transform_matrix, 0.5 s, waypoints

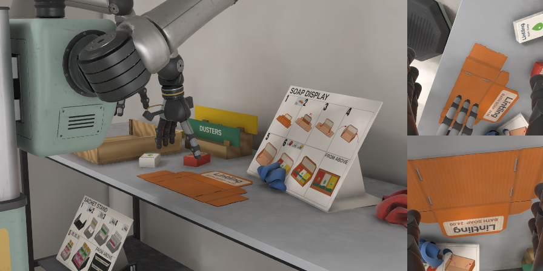R 450 81 118, 19 6 -98, -1 100 6, 126, tips 0 -75 145, 23 74 147, 0 74 147, -23 74 147. L 414 284 210, 0 0 -100, 94 34 0, 126, tips 0 76 145, 23 -74 147, 0 -74 147, -23 -74 147. Base. Camera -468 -1195 453, 61 77 -19, 79 -62 0
right matrix: -0.982 -0.007 0.190 0.450 0.006 0.998 0.065 0.081 -0.190 0.065 -0.980 0.118; gripper: 0.126; thumb: 0.000 -0.075 0.145; index: 0.023 0.074 0.147; middle: 0.000 0.074 0.147; ring: -0.023 0.074 0.147
left matrix: -0.342 0.940 -0.004 0.414 0.940 0.342 0.002 0.284 0.004 -0.003 -1.000 0.210; gripper: 0.126; thumb: 0.000 0.076 0.145; index: 0.023 -0.074 0.147; middle: 0.000 -0.074 0.147; ring: -0.023 -0.074 0.147
base: 0.000 0.000 0.000

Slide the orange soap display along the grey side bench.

right matrix: -0.982 -0.006 0.189 0.451 0.005 0.998 0.062 0.085 -0.189 0.062 -0.980 0.117
left matrix: -0.342 0.940 -0.005 0.415 0.940 0.342 -0.001 0.288 0.001 -0.005 -1.000 0.209
base: -0.002 -0.010 0.003
